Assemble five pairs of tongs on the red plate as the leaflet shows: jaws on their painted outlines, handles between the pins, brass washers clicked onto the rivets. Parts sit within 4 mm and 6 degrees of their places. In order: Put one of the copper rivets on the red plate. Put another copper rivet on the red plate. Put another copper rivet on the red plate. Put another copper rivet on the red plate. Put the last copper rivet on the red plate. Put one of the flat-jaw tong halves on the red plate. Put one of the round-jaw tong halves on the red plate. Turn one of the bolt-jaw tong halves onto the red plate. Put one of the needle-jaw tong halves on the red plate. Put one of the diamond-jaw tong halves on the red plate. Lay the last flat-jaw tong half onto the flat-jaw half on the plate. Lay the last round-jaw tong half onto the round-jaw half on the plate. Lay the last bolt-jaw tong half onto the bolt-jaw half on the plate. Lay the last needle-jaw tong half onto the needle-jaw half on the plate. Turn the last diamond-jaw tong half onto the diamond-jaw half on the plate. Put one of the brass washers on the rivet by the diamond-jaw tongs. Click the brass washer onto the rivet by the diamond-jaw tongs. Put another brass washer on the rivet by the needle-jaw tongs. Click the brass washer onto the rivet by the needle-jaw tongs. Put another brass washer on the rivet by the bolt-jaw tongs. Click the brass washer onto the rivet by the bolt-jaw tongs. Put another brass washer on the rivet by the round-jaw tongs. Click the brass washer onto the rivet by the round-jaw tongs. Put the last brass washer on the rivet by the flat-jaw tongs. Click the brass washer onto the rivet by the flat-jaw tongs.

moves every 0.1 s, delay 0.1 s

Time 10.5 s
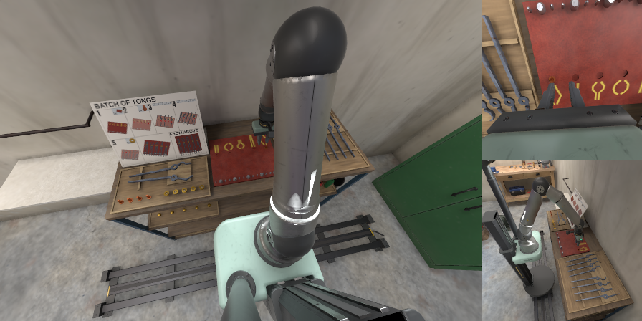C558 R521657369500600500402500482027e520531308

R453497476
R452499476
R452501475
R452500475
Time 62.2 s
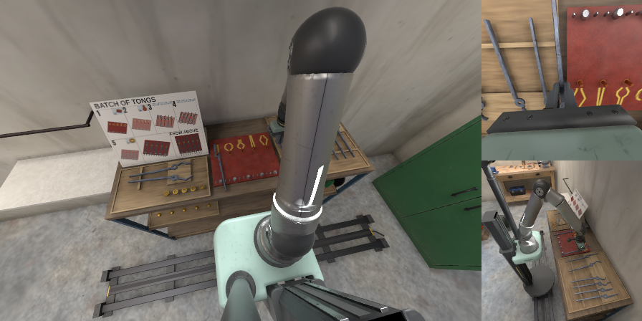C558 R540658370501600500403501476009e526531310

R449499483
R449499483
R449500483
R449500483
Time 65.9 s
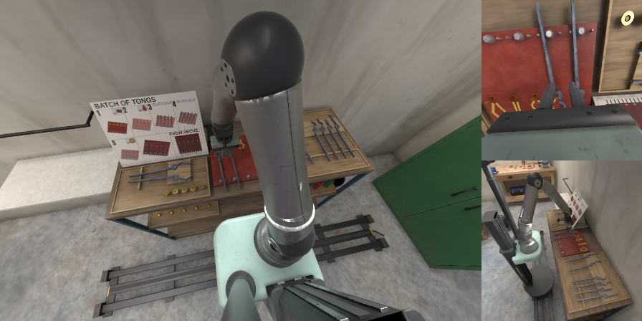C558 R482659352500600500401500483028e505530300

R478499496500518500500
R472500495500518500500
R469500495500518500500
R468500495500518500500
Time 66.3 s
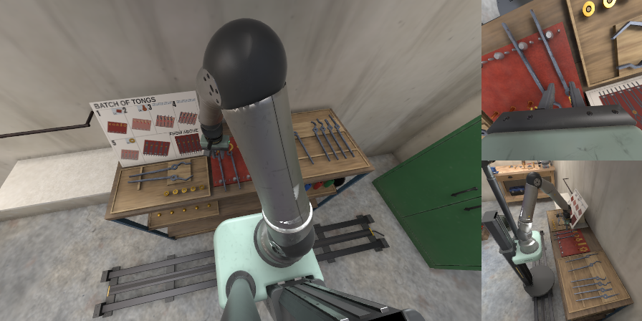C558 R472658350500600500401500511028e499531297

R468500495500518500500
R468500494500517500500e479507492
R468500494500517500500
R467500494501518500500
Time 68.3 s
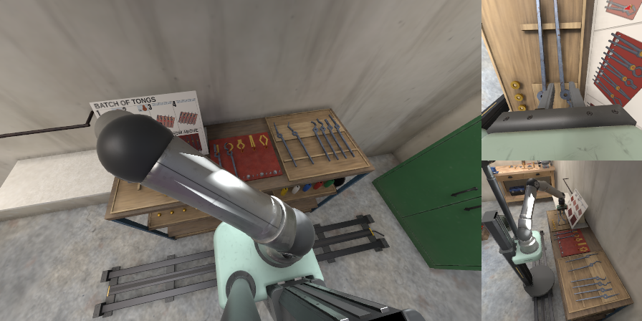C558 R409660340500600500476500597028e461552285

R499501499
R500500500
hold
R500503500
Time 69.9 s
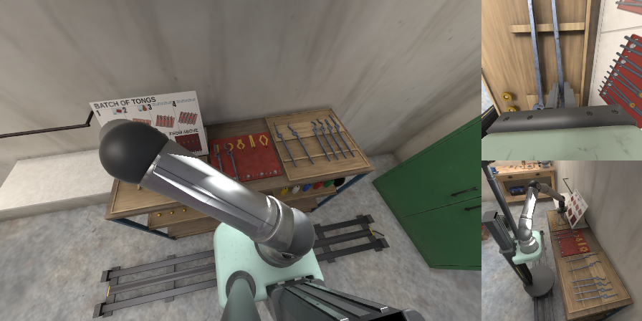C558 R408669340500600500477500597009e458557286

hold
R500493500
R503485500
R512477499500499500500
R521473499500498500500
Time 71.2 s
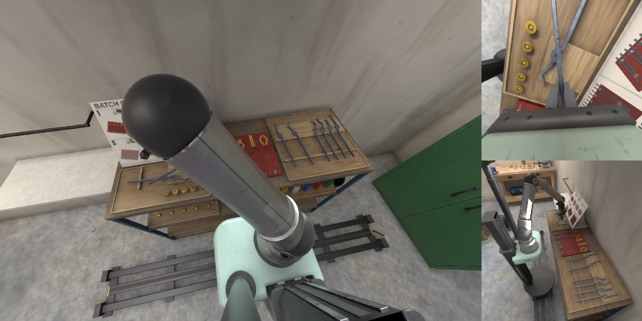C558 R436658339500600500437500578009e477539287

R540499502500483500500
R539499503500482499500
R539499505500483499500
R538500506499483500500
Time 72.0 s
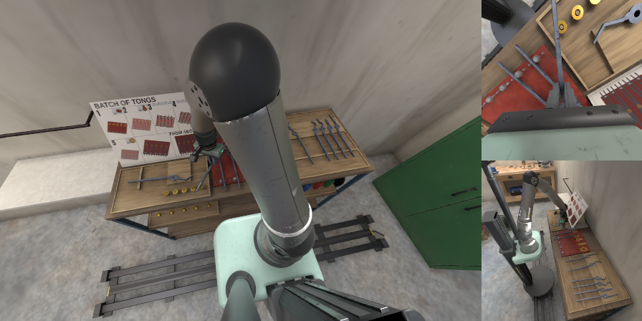C558 R471658344500600500406500534009e498530292

R537500512500483499500
R537500513500483500500
R535500514500482500500
R532500513500482500500
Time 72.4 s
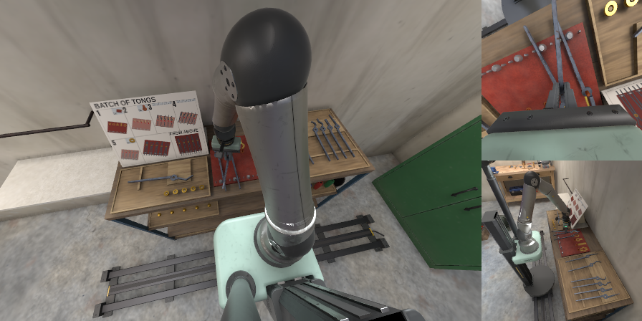C558 R487658349500600500400500507009e506528296

R527501510500483499500
R523502509500484499500
R523505509500487500500
R525508510500492500500
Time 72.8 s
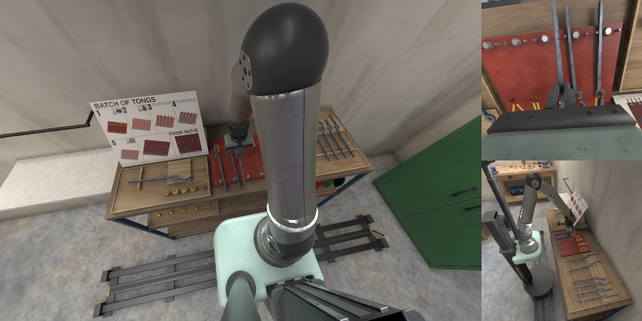C558 R500659354500600500402500479009e512528301

R519511507
R509511504e497505511
R503507501500500500500e496503506
Re498501501
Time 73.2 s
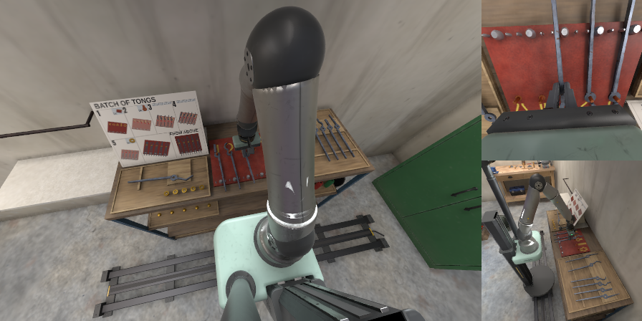C558 R506664356500600500403500477009e513530305

hold
hold
R500503500
R500507500
R500508499
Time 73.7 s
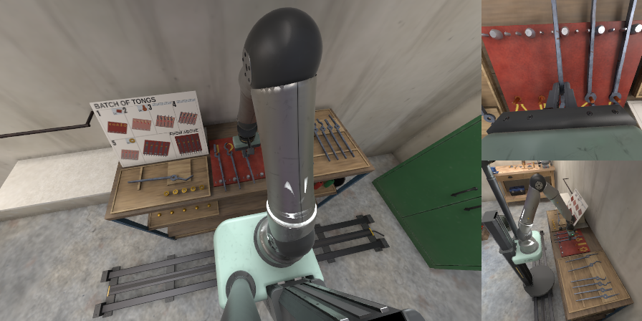C558 R506664356500600500403500477009e512531306

R500506500
R500507500
R500509500500499500500
R500509500
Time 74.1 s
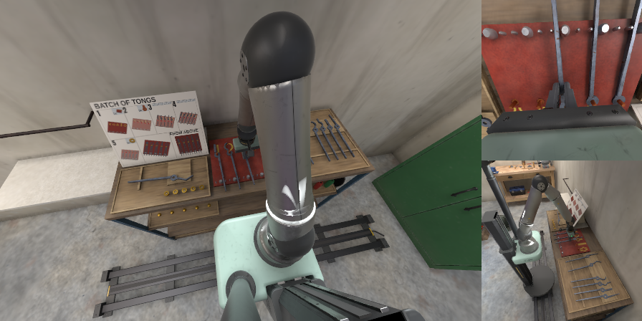C558 R506668356500600500403500477009e511532309

R500507500
R500504500
R500502500
hold
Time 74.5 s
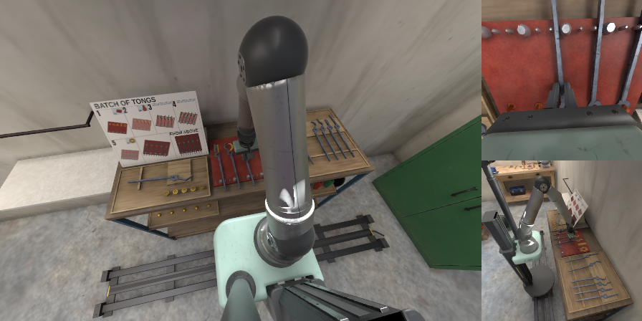C558 R506671356500600500403500476009e511534311

hold
hold
R500500500500500500519
hold
hold
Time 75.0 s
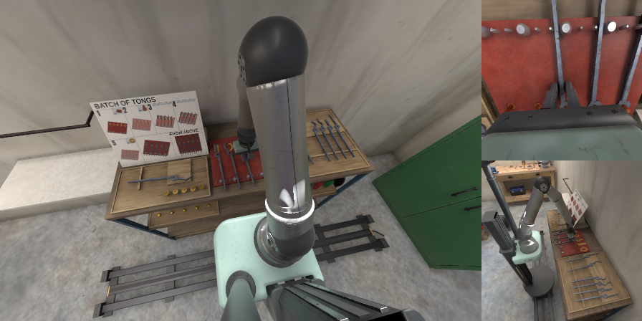C558 R506671356500600500403500476028e511534311

hold
R500496500
R500490500
R506481503
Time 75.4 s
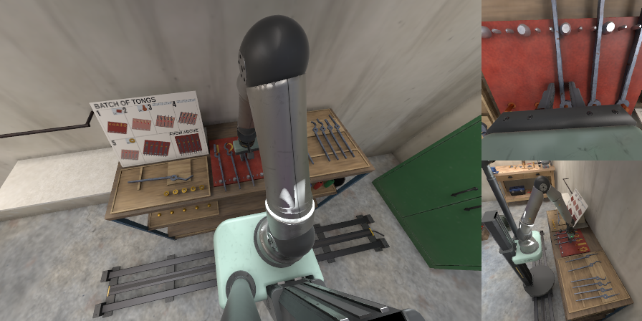C558 R506670356500600500403500476028e511534311

R516472507
R529473513
R541484519
R547494523
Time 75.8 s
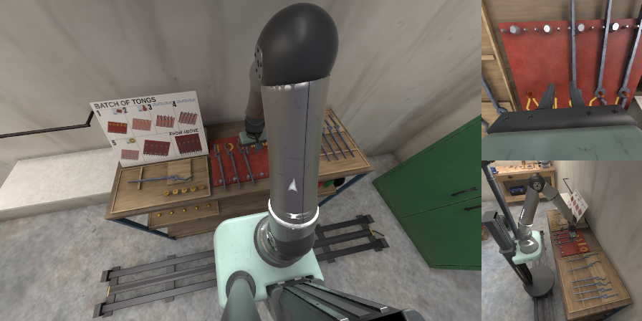C558 R515660361500600501403500476028e516529305

R549499523
R549500523
R550501523
R548501523
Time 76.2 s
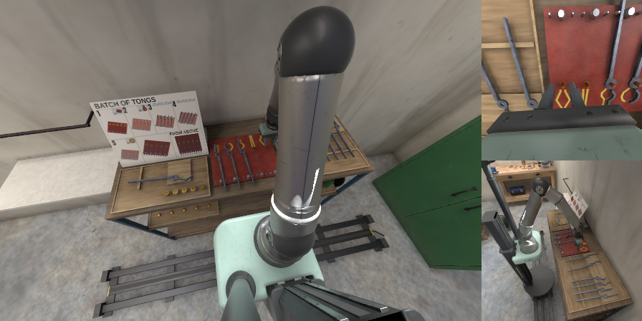C558 R537659371500600500403500476028e524532311

R545502521
R536504517
R523506511
R511506506
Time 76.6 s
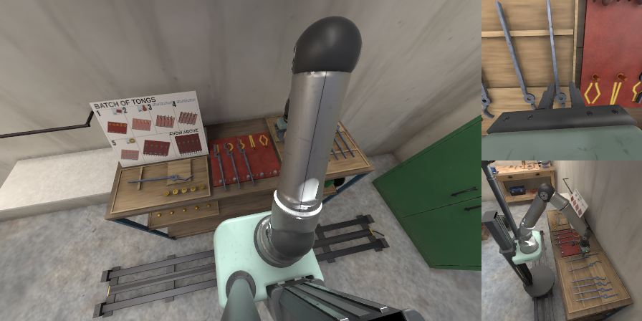C558 R555660379500600500403500476028e533536319

R504503502500500500500
hold
hold
hold
R500507499
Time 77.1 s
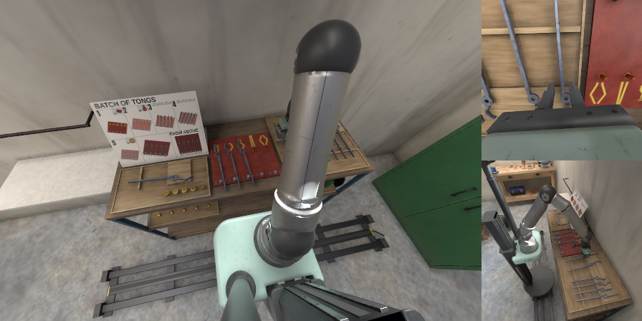C558 R557661380500600500403500476028e534538321

R499513499
R499516500
R500514500
R500510500
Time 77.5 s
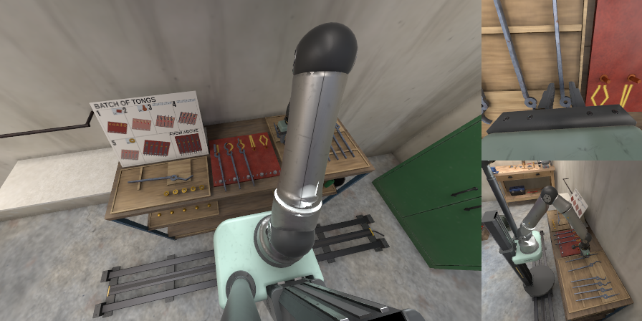C558 R556666380500600500403500476028e535540324

R500506499
hold
hold
R500500500500500500472
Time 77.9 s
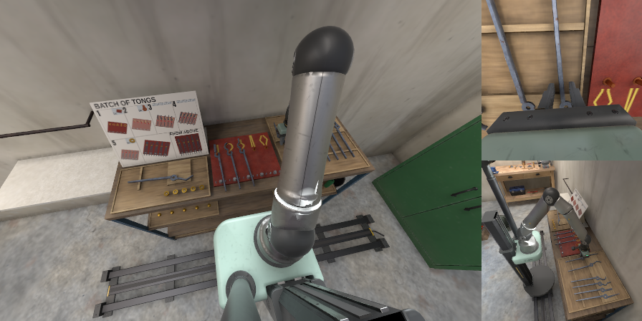C558 R557669379500600500403500476028e535541325

hold
hold
hold
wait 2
R500494500
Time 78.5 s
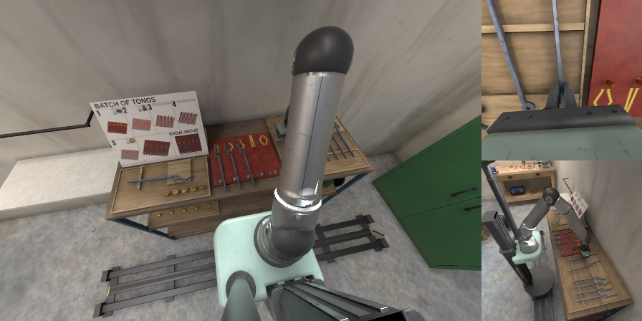C558 R557669379500600500403500476009e535541325

R497487499
R488481493
R477478486
R467484480
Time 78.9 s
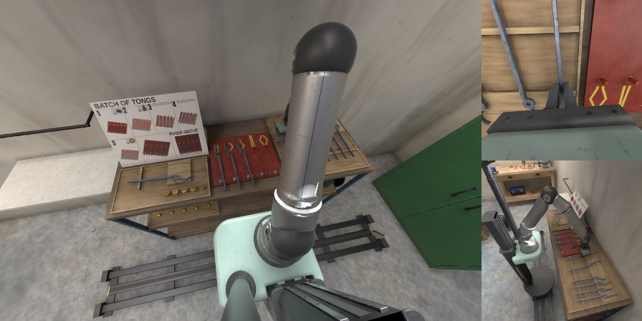C558 R554664378500600500403500476009e533538321

R460493476
R457498475
R457499475
R460503476e481494485
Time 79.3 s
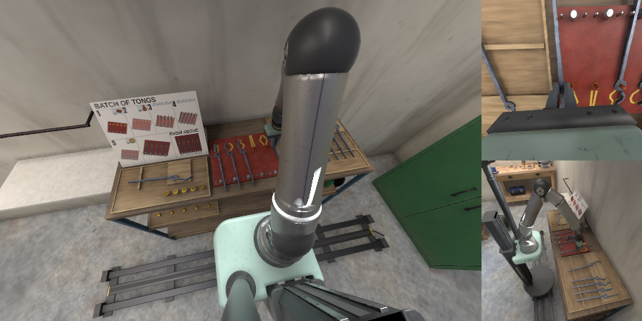C558 R538660368500600500403500476009e526532311

R465505479
R477507486
R488507493
R495505497
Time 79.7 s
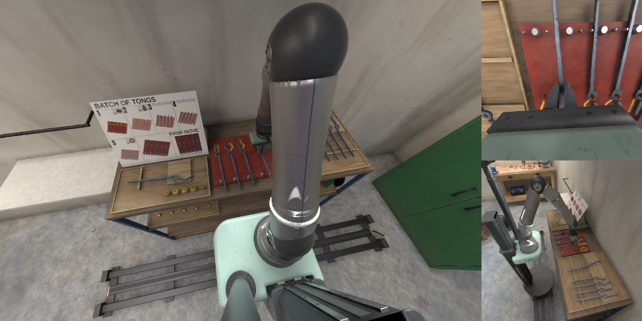C558 R523662360500600500403500476009e520530307

hold
hold
hold
R500503501501500500500
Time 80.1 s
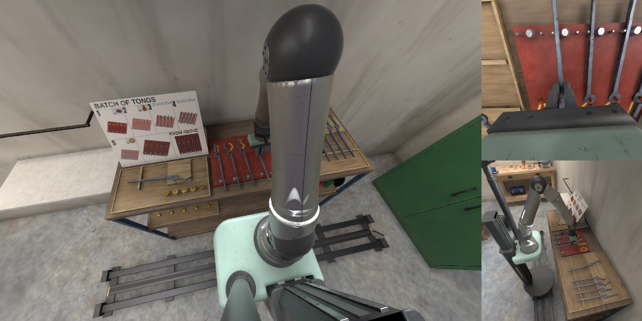C558 R521663359500600500403500476009e519530307

R500507500
R500508500
R500506500501500500500
R500507500
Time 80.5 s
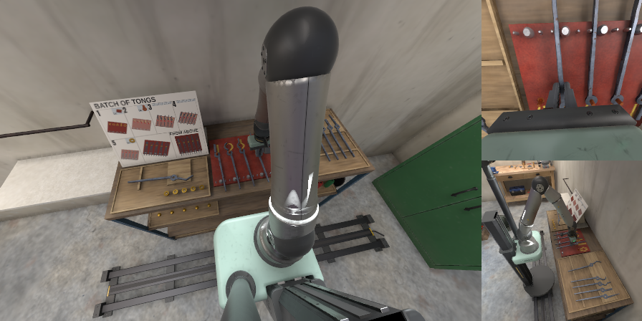C558 R521666359500600501403500476009e519531309

R500509500
R500509500
R500507500
R500504500
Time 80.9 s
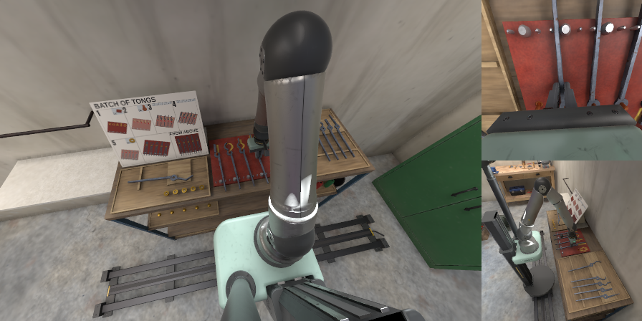C558 R521670359500600502403500476009e518533312

R500502500
hold
hold
R500501500500500500519
hold
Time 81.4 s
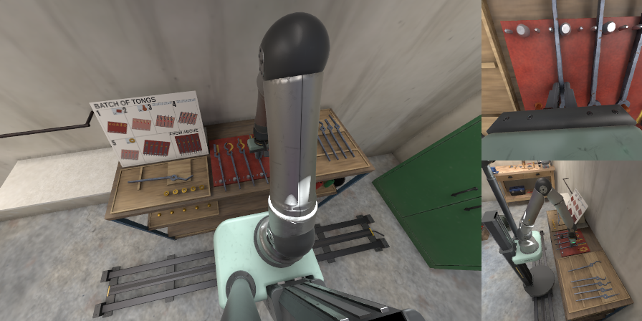C558 R521671359500600501403500476009e518534313

hold
hold
R500499500
R500494500
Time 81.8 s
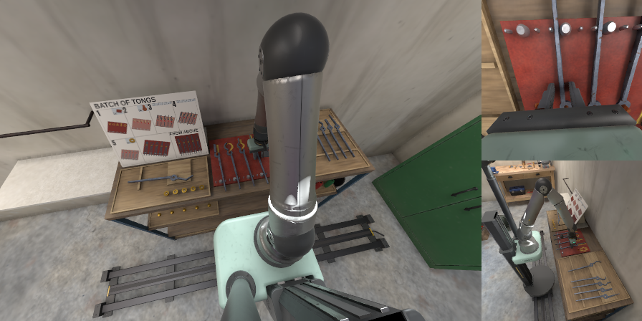C558 R521671359500600501403500476028e518534314

R501486500
R508477504
R518471508
R530477513
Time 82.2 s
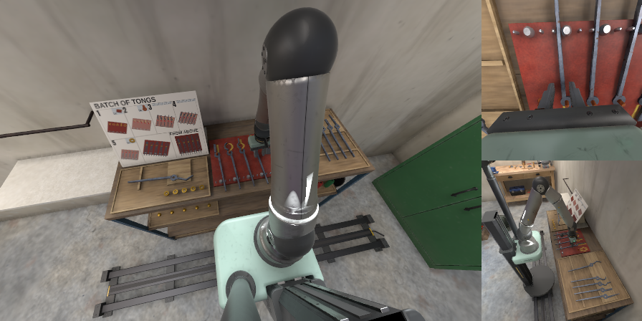C558 R523665360500600501403500476028e520531309

R541488518
R546496521
R546499521
R546500520
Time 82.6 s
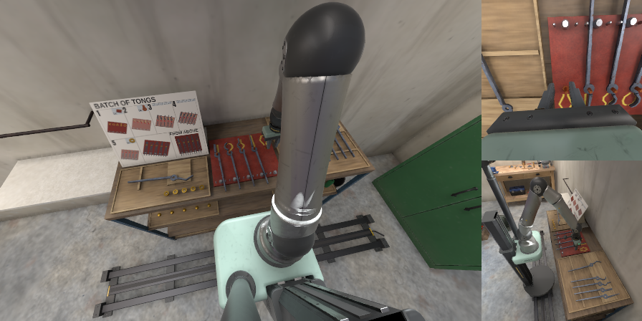C558 R539659367500600501403500476028e527531309

R547500520
R547500520499500500500
R546501521
R543503519
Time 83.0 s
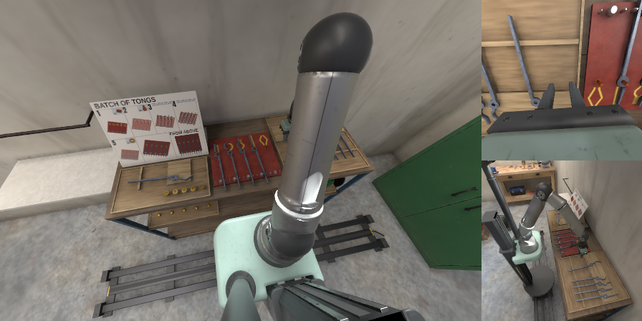C558 R560658376499600500403500476028e535535317

R538504516
R526505512
R514506507
R505504502
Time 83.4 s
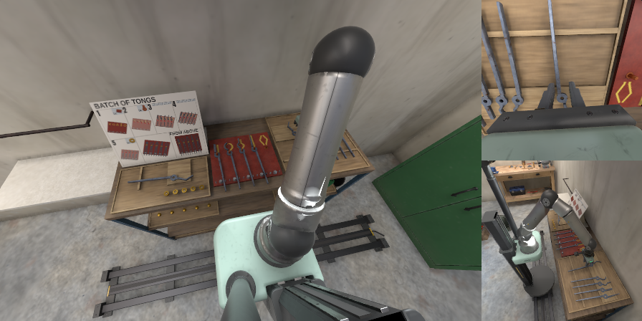C558 R576660383499600500403499476028e543541324

hold
R500500500
hold
R500501500
R500507500
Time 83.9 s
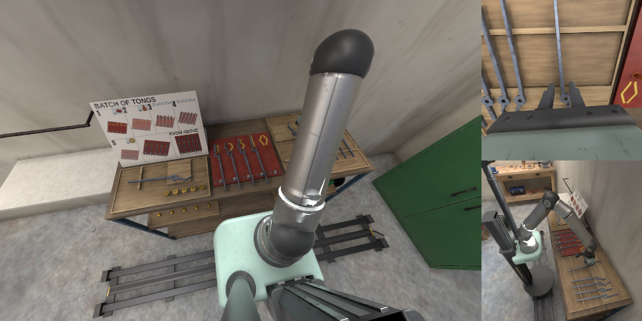C558 R578661383500600500403500476028e544542325

R500513500
R500516500
R499515500
R499510500
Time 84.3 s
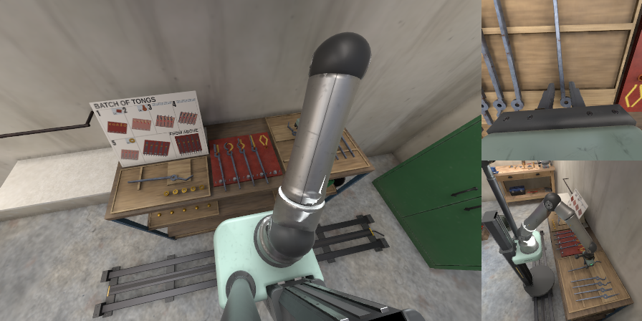C558 R578666383500600500403500476028e545544327

R500506500
hold
hold
R500499500500500500472
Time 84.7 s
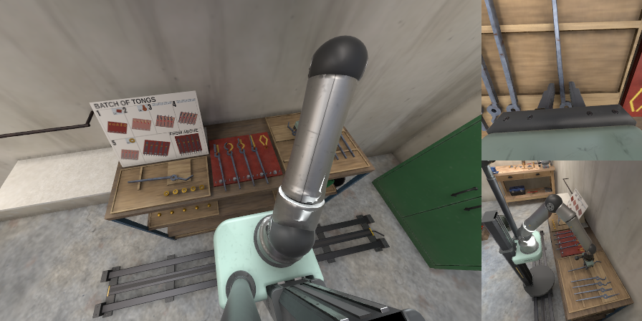C558 R578669383500600500403500476028e546546329

hold
R500500500
hold
hold
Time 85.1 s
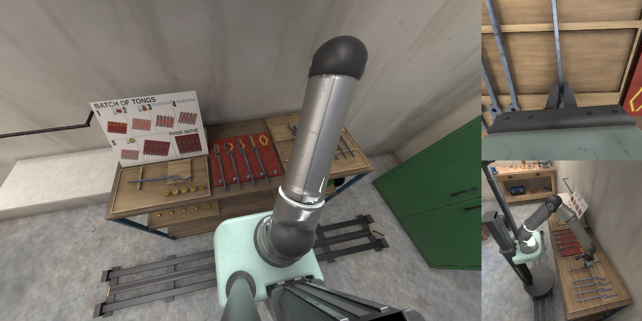C558 R578669383500600500403500476009e546546329

hold
R499493500
R496486499
R485479492
R472478484
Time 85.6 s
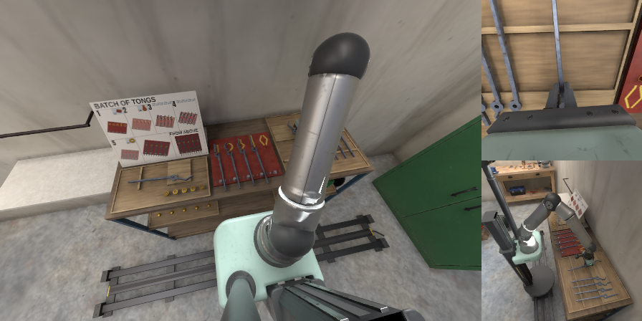C558 R576665383500600500403500476009e545544327

R461484479
R455493476e474483479
R452498474
R452500474
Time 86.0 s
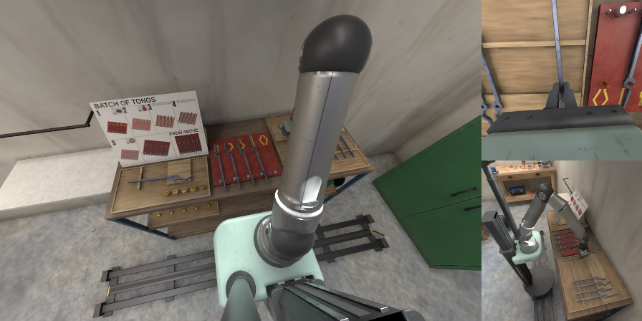C558 R558660373500600500403500476009e535535317

R456503476
R460505479
R472507485
R485508492
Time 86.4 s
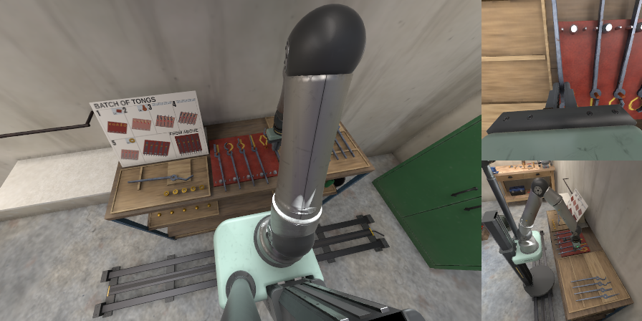C558 R540661363500600500403500476009e527531310

R494506497
hold
hold
hold
R500503500
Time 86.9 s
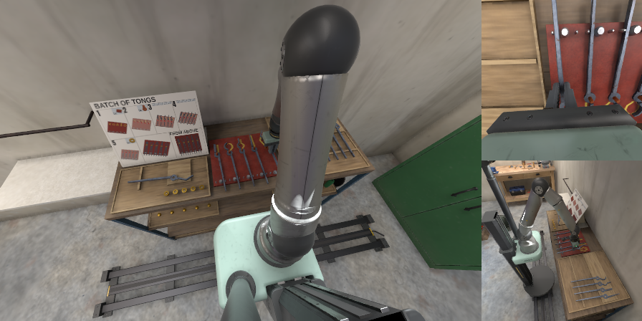C558 R537663362500600500403500476009e525531310

R500506500
R500507500
R500507500
R500508500
